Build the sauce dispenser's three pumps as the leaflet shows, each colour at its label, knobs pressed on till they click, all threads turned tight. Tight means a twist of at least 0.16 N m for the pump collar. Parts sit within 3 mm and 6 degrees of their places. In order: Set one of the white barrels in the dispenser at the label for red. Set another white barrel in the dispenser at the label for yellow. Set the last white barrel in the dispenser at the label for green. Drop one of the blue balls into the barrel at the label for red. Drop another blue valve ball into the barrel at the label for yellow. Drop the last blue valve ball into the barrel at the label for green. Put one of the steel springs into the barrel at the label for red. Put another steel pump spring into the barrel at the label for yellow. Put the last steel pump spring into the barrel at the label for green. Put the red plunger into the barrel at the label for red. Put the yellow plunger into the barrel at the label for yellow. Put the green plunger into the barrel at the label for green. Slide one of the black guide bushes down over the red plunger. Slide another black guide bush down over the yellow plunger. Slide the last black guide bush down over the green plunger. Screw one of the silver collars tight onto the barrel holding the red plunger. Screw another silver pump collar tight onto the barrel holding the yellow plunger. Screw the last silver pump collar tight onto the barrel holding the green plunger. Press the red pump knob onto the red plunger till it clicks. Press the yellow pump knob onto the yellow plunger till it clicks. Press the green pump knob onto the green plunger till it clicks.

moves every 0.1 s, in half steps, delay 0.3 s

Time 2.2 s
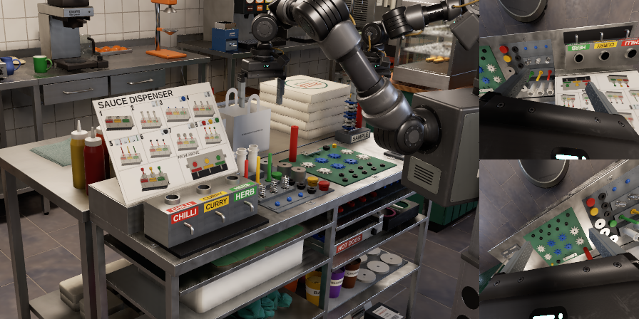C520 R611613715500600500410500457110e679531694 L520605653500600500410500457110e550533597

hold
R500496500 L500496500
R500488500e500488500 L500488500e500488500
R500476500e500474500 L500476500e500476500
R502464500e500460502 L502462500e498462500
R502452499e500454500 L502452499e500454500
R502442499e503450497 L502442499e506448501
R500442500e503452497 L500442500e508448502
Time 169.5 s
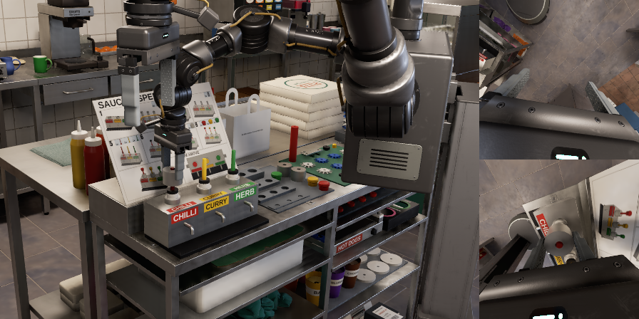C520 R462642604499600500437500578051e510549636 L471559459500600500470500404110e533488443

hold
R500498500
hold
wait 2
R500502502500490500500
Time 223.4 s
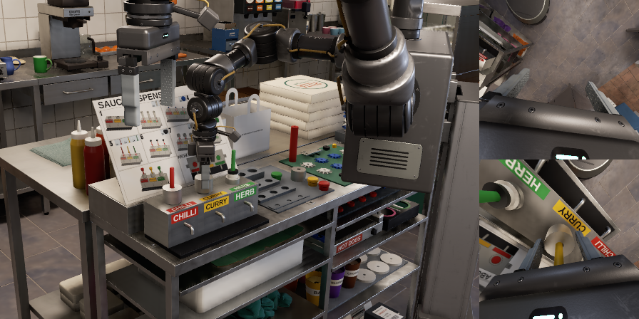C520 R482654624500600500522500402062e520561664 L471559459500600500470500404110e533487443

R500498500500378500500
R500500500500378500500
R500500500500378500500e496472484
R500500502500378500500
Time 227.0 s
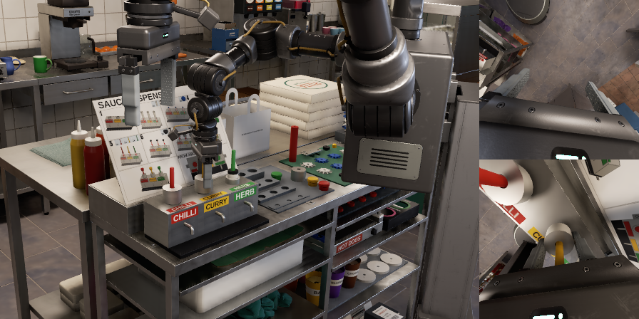C520 R482655624500600501477500597051e519559663 L471559459500600500470500404110e533487444

R500500502500622500500e500500502
R500500502500622500500e500500500
R500500502500624500500e499494498
R500500502500624500500
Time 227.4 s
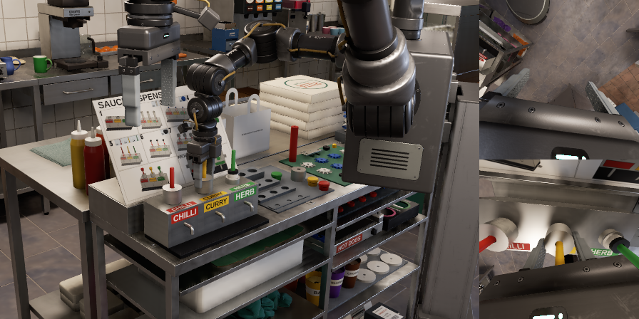C520 R482655623500600501556500583051e519561663 L471559459500600500470500404110e533488444

R500500502500622500500e500496500
R500500502500624500500e500498502
R501500502500624500500e500494502
R501500502500624500500e501502502 Le499498496
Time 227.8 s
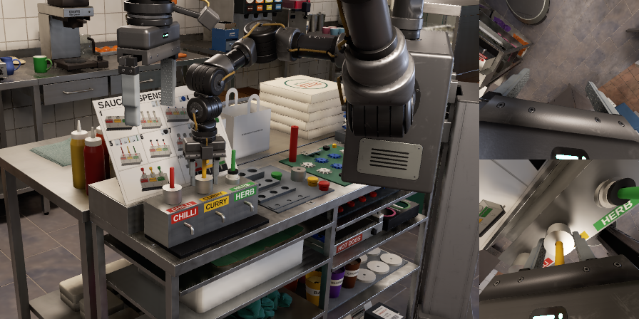C520 R481655623500600500599499515051e519561663 L471559459500600500471500404110e533487443

R501500502500622500500e501504504
R501500502500602500500e500498500 Le500504500
R501500502500570500500
R501500502500538500500
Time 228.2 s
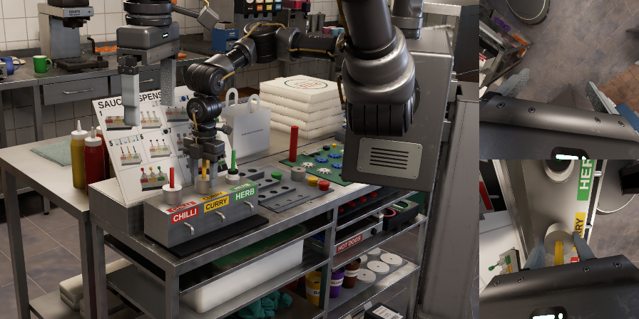C520 R481655623500600500578499437051e519561664 L471559459500600500471500404110e533487443

R501500502500518500500
hold
hold
R502500500500500500515
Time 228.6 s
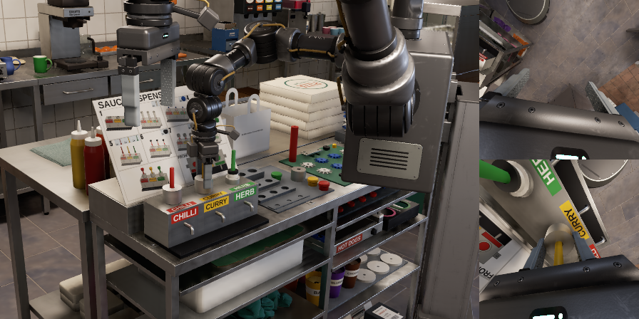C520 R481655623500600500537500407051e520561664 L471559459500600500470500404110e533488443

hold
hold
hold
hold
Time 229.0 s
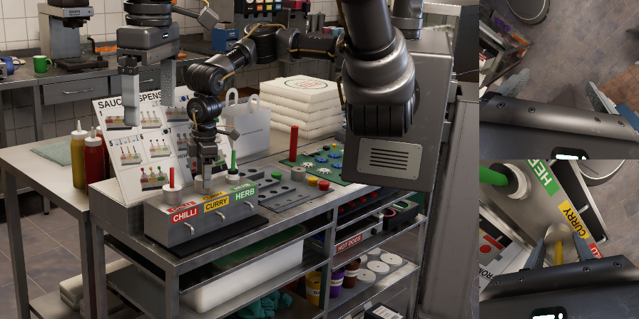C520 R481655623500600500534500406051e520561664 L471559459500600500470500404110e533487443

R500490500
R500472500e501474502
R500440500e502442499
R502408500e507414498
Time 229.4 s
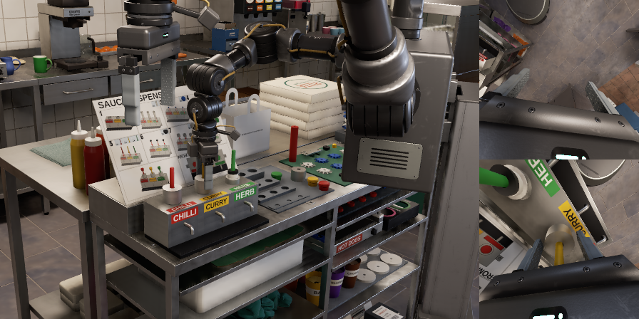C520 R481655624500600500534500406066e520561664 L471559459500600500470500404110e533487443

R518406517500482500500e522414518
R547430543500456500500
R573474570500428498500
R588510586500412500500
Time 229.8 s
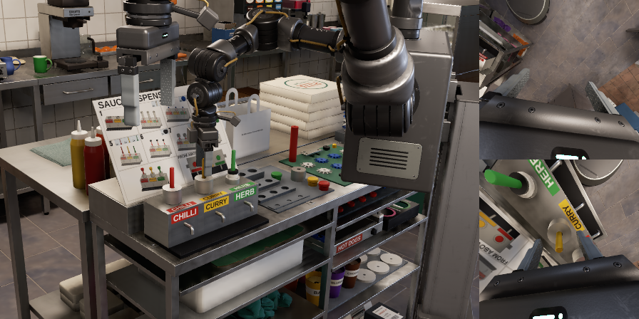C520 R481642624500600500535500406066e520552664 L471559459500600500470500404110e533487443

R596538594500406498500
R599548597500404500500e581512588
R599548597500402500500
R595546596500402500500
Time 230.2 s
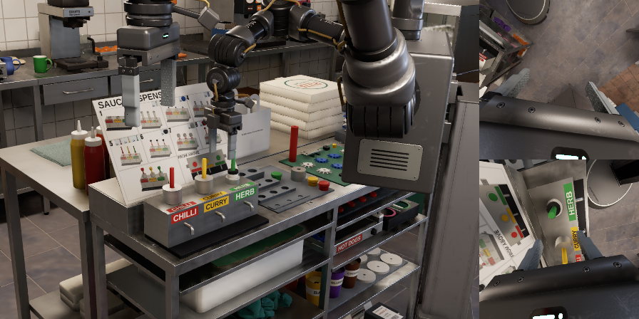C520 R495638637500600500574500433066e530543676 L471559459500600500470500404110e533488443

R590544595500404500500e602542579
R589544599502402500503e608544572
R584542602500404500500e614546564
R581546603500402498500e620550557
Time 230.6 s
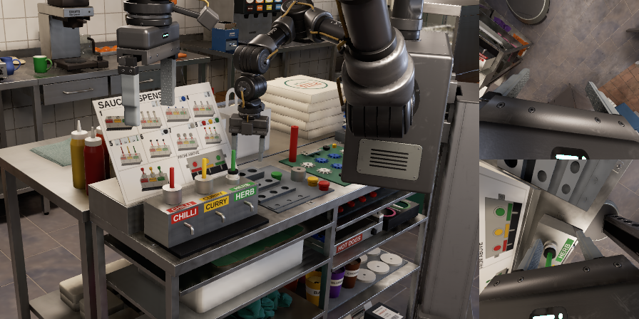C520 R514647656500600500600500493066e547547693 L471559459500600500470500404110e533488443

R580546607500404500500e621544545
R578546608502404500500e623542537
R576544614502404500500
R575544618502404500500
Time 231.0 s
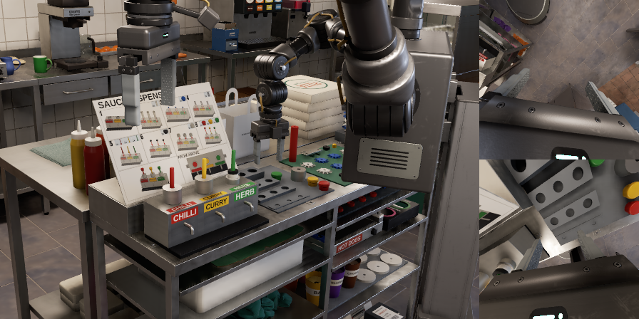C520 R531656675500600499584500554069e569556707 L471559460500600500470500404110e533488443

R572542615500406500500
R566540605500408500500
R558536591500420500500
R544528571502436500500
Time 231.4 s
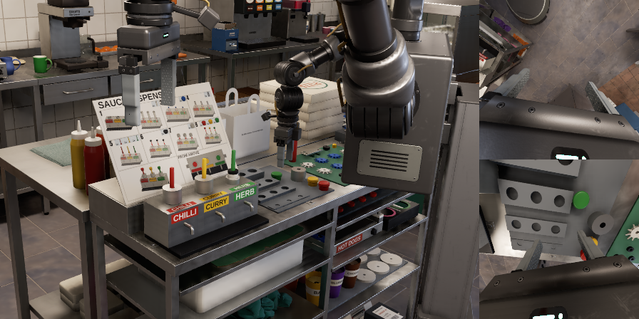C520 R546665698500600500535500594069e593563712 L471559459500600500471500404110e533488444

R531518549502454500500
R519510530502470500500
R510506517500486500500
hold
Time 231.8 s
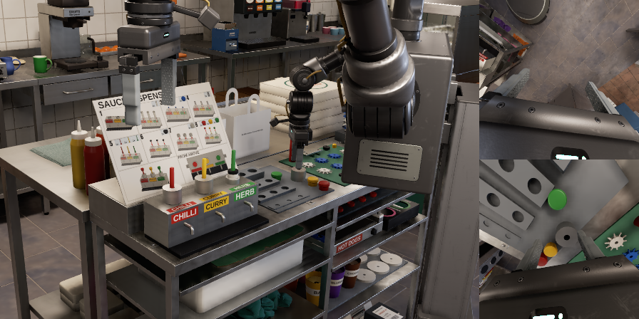C520 R556672715500600500486500599069e604565713 L471559460500600500470500404110e533488444

hold
hold
hold
hold
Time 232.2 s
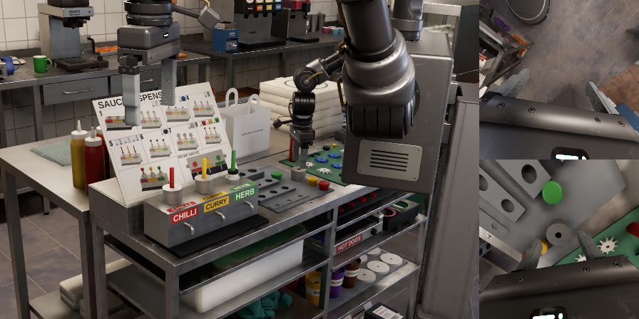C520 R558673718500600500477500597069e606566713 L471559459500600500470500404110e533488444

hold
hold
R500500498
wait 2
R500502500
R500514498
R501528496e494516499
R500536498
R502536500
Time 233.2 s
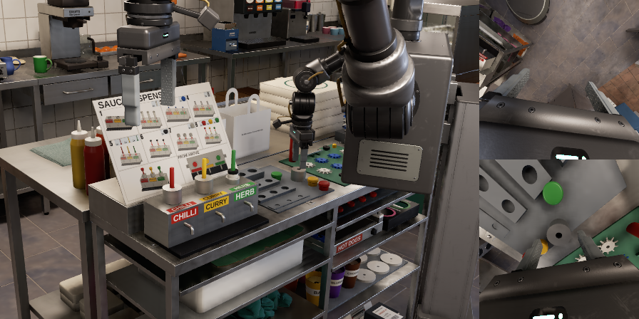C520 R558673717500600500477500597069e606566713 L471559459500600500470500404110e533488444

R500528500
R502520499
R500510500
hold
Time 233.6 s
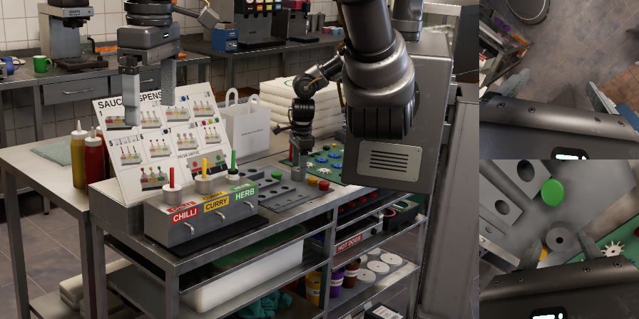C520 R558679717500600500477500597069e604569713 L471559459500600500471500404110e533488444

hold
R500500500500498500478
hold
hold
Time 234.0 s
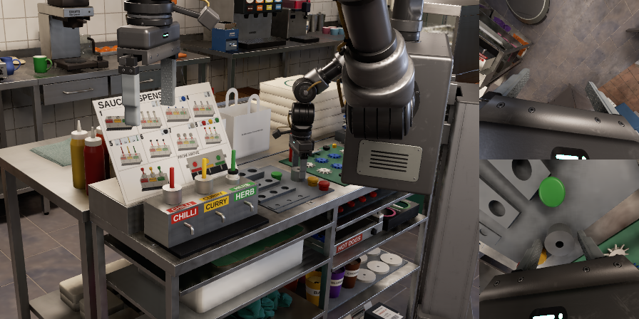C520 R558682717500600500477500597069e603570712 L471559459500600500470500404110e533488444

hold
hold
hold
R500482498500500500494
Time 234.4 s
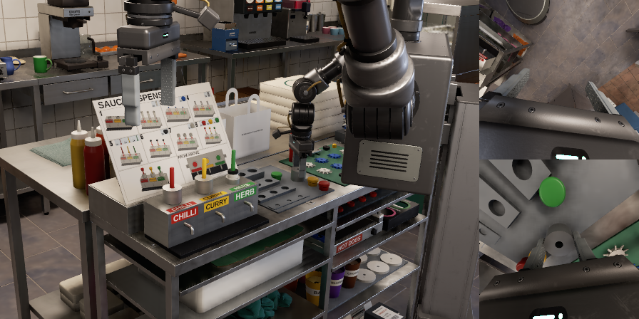C520 R558682717500600500476500597051e603570712 L471559459500600500470500404110e533488444

R499460496
R489430485
R475410467500498500500
R457410440500496500500
R441420415500494500500
R427428397500492500500
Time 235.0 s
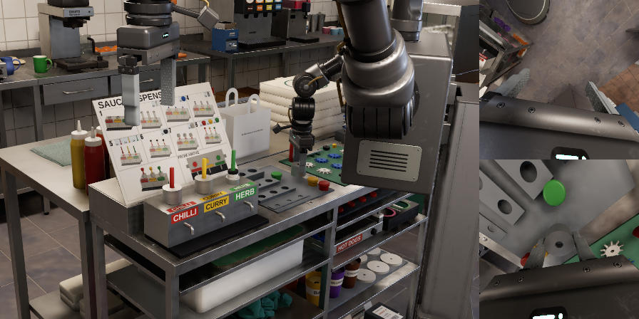C520 R558675716500600500476500597051e606568713 L471559460500600500470500404110e533488444

R424432392500492498500
R423438390498492500500
R425442390498492500500e389462482
R426440393498492500500e385444475
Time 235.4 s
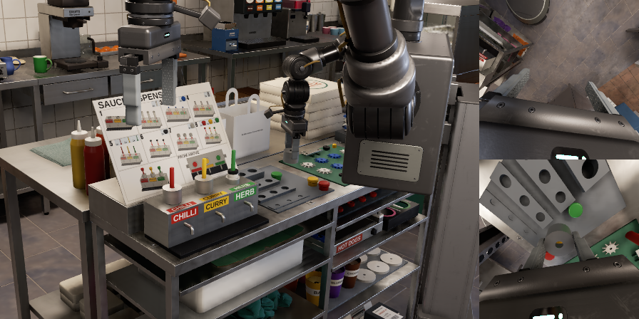C520 R548659702499600500473499596051e601564713 L471559459500600500471500404110e533488444

R427434397500494500500e381428464
R426432393500494500500e385428457
R425432390500492500500e385426442
R428438393498492500500e393428434
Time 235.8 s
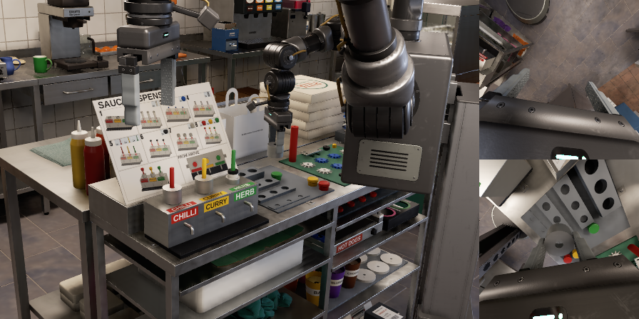C520 R533647681500600500468500595051e581556710 L471559460500600500470500404110e533488444

R434442403498492500500e406436431
R446454420
R459462440500496500500
R475474461
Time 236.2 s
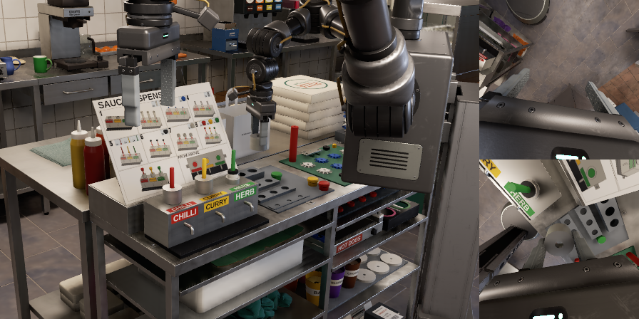C520 R518634660500600500463499593051e558542699 L471559459500600500470500404110e533488443

R483484477500498500500
R492494490
hold
hold
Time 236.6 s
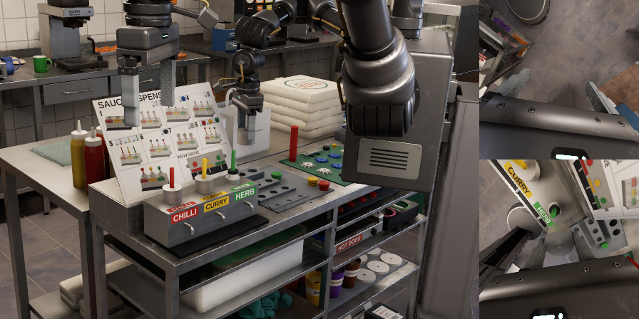C520 R509626647500600500461500592051e547535690 L471559459500600500470500404110e533488443

hold
hold
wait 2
R485512494
R472526489
